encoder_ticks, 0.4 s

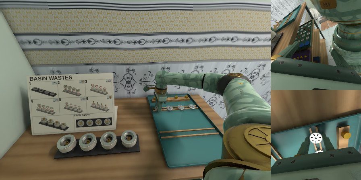R joints 84 78 -85 86 115 -92 -17, 462 -530 26, 0 0 -100, 79 -61 0, 42. L joints 6 20 -21 119 -137 112 -156, 272 37 -18, -35 -82 -45, -53 57 -63, 110. Torso joints 249. Base. Head -43 33. Camera 170 -61 503, 61 -57 -54, -68 -73 0
3000,2940,1078,3031,3351,1003,1859,42,2115,2273,1805,3398,486,3322,278,110,249,0,0,2048,1560,2423

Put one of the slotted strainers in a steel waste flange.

3019,2948,1088,3048,3368,965,1882,37,2115,2274,1805,3398,486,3322,278,110,249,0,0,2048,1560,2423
